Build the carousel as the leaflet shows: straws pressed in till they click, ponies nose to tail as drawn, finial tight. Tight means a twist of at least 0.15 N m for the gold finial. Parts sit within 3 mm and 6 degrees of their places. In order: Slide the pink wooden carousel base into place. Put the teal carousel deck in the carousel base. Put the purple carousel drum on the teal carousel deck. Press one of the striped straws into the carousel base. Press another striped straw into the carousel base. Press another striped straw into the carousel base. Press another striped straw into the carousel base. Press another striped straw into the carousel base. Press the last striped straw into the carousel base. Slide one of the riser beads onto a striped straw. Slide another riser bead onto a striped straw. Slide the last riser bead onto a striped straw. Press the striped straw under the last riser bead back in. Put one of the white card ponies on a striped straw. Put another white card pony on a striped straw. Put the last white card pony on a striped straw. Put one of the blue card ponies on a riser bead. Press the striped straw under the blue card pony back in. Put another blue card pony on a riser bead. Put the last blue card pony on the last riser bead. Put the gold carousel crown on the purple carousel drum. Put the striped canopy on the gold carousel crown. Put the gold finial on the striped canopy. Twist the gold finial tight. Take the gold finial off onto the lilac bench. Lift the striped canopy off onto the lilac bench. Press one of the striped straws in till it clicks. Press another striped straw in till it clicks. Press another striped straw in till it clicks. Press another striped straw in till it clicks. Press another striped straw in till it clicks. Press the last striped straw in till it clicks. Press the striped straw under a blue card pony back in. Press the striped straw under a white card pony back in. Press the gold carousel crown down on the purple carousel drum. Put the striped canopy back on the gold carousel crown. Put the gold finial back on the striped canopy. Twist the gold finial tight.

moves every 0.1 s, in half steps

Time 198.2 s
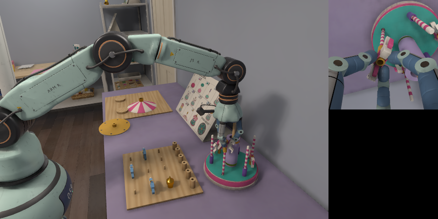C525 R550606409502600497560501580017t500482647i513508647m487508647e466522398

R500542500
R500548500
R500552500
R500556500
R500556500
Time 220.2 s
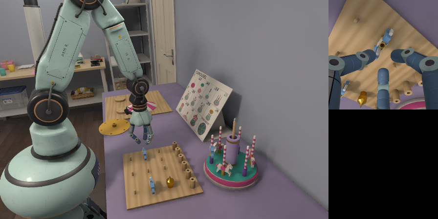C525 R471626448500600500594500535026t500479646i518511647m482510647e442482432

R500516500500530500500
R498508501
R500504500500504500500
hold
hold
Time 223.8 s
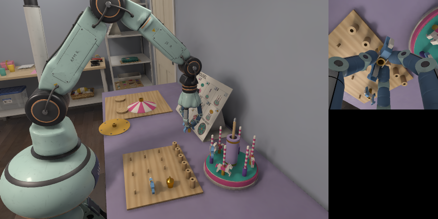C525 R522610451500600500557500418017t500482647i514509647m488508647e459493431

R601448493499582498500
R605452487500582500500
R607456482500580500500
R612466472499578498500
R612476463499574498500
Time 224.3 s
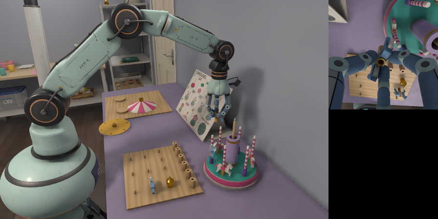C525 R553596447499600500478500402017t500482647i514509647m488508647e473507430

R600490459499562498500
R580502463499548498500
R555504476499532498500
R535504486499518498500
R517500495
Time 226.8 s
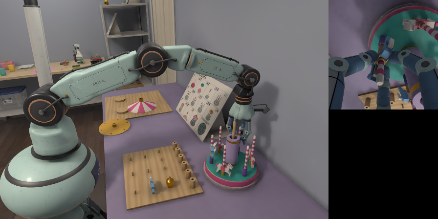C525 R572620439501600502441502420017t500482647i514509647m488508647e489535426

R500520500
R500512500
hold
hold
hold
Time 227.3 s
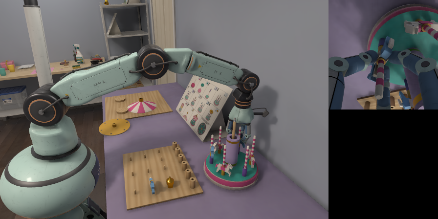C525 R572623439501600502441502420017t500482647i514509647m488508647e489536426

Rt500502500m500499500
Rt500501500i499500500m501500500
Rt500498500i502501500m498501500
Rt500495500i504502500m496502500
Ri505502500m495502500
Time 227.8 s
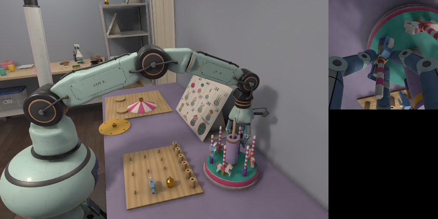C525 R572622439501600502441502420022t500479648i516510647m485510647e489536426

Rt500497500m495502500
Rt500500499i502501500
hold
R500492500t500501499
R500478500m500499500
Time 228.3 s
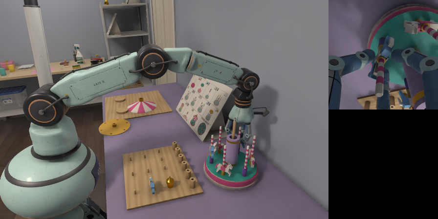C525 R572621439501600502441502420027t500478647i519511647m481511647e489536426

R500456500i500499500
R498434501
R498424501
R498432501500498500500
R487446505500488500500
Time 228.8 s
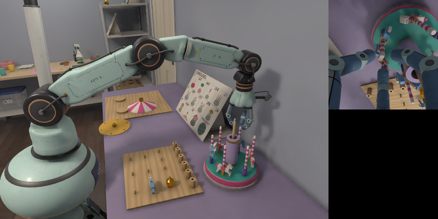C525 R572604439501600502442503419027t500479647i519510647m482510647e487529426

R465460514500476500500
R438472517498460501500
R409486511498444501500
R393498498501430502500
R387512483501422502500
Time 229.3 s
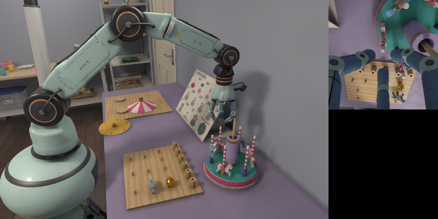C525 R550600441500600502488502401027t500479647i519510647m482510647e473506427

R393524470498420501500
R400532461498420501500
R404536455499418503500
R409540451501418502500
R413542445501418502500
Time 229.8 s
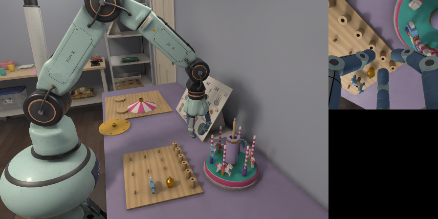C525 R524609429500600501559501420026t500479647i519510647m482510647e459491422

R413544440498416501500
R416544437498418501500
R412548432500418500500
R410548427500418500500
R410546427498422501500
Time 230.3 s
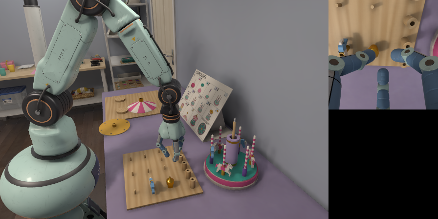C525 R500622411500600501599500483026t500479647i519510647m482510647e453487415

R412542432498432501500
R422532446500446500500
R437524461498460501500
R459516478498476501500
R478510489498488501500
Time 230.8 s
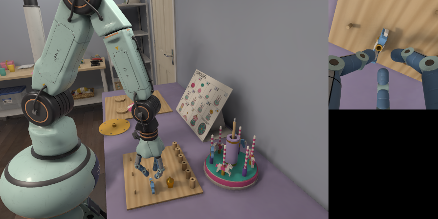C525 R483629400500600500598500521026t500479647i519510647m482510647e452486408

R491504495
R497502499
hold
hold
R500508500
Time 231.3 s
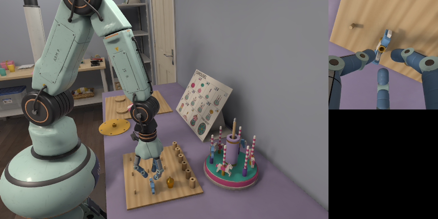C525 R483630399500600500598500522026t500479647i519510647m482510647e452486408

R500520500
R501534502
R501542502
R502536499
R500526500
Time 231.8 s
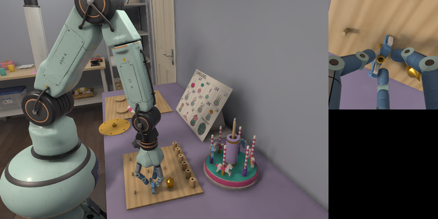C525 R483639399500600500598500522026t500479647i519510647m482510647e460492407

R500512500
hold
R500500500
hold
Rt500505500i495497500m505497500
hold
Rt500505500i494497499m505497499
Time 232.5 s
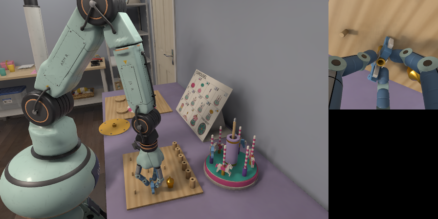C525 R483639399500600500598500522020t500482647i516509647m484509647e461493407

Rt500500499i498499499m506497499
Rt500500499m506497499
Rt500502499i498498499m502499499
R500498500m500499499
R500486500
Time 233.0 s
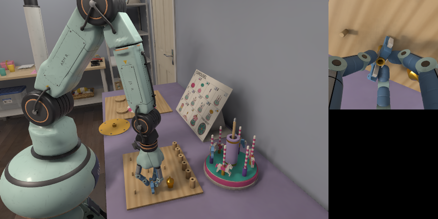C525 R483639399500600500598500522017t500482647i514508647m487508647e461493407

R502472499502498499500
R506458500500494500500
R517450500500488500500
R545444499500476500500
R573442498499464498500
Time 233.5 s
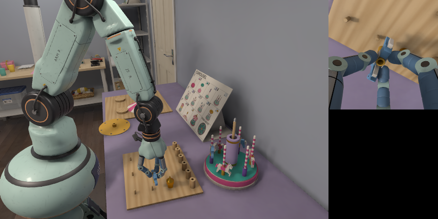C525 R488628399501600500595499532017t500482647i514508647m487508647e452486408

R594440498499450498500
R610438499499440498500
R614438499499434498500
R615442501500430500500
R618442504500426500500
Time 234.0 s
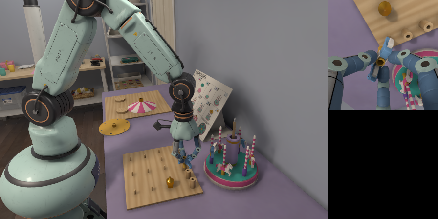C525 R516611399501600500563499577017t500482647i514508647m487508647e454488410

R619444506499422498500
R620448507499422498500
R619452512499424498500
R621456516499426498500
R616464520500432500500
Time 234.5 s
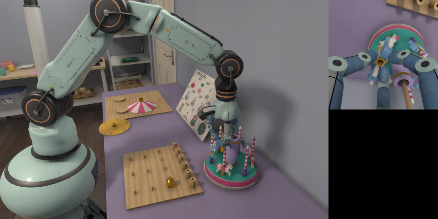C525 R549597402501600500497500600017t500482647i514508647m487508647e469500410

R602480523500444500500
R583494524499456498500
R560500521499470498500
R537504511499484498500
R517504504
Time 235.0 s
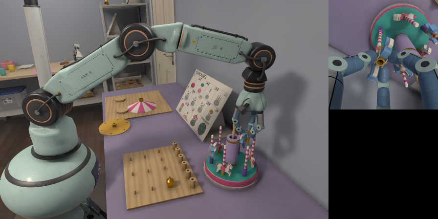C525 R568595407500600500461500592017t500482647i514508647m487508647e482519411

R504502500502498499500
hold
hold
R500502500497500499500
R500506500495500498500
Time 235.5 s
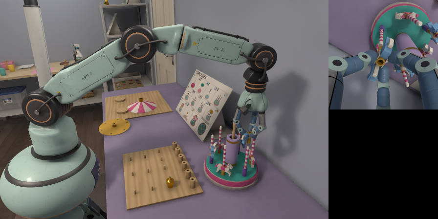C525 R569595407500600500460500592017t500482647i514508647m487508647e483519411

R500508500496500500500
R500510500496500500500
R500516500
R500520500
R500526500
